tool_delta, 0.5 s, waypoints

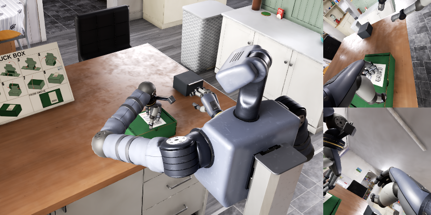R 197 990 1496, -52 39 76, -22 -92 32, 28, tips 15 25 124, 21 68 125, 4 68 125, -13 68 121, -27 71 110. L 29 1091 1452, -4 99 -13, -30 -14 -94, 66, tips 15 -6 124, 21 -87 125, 4 -87 125, -12 -87 121, -28 -90 109. Base. Camera 2129, 3 57 82, 100 -6 0

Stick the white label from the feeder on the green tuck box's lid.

R500500500t500500500i500500500m500500500r500500500l499499500 L515514492500500500501t500500500i500500500m500499500r500500500l500500500 B500500500
